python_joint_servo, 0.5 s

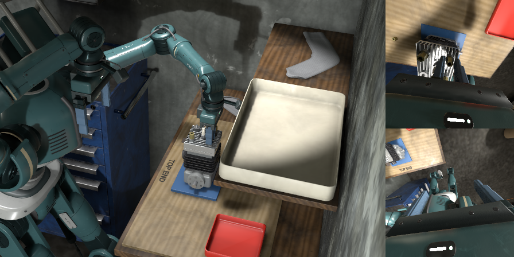R joints 164 32 -117 89 -31 110 -128, 311 -167 527, 0 0 -100, 0 -100 0, 110. L joints 110 43 -106 90 -75 88 -135, 504 223 219, 0 -1 -100, -1 -100 1, 22. Torso joints 421. Base. Camera 799 -1071 1240, -21 77 -60, 96 29 3
right.servo_j([2.858, 0.560, -2.040, 1.548, -0.537, 1.925, -2.226])
right.gripper.move(0.110)
left.servo_j([1.918, 0.745, -1.846, 1.578, -1.316, 1.528, -2.362])
left.gripper.move(0.022)
torso.move(0.421)
base.move(0.000, 0.000, 0.000)

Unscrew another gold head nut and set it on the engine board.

left.servo_j([1.924, 0.746, -1.855, 1.582, -1.314, 1.519, -2.255])
left.gripper.move(0.000)
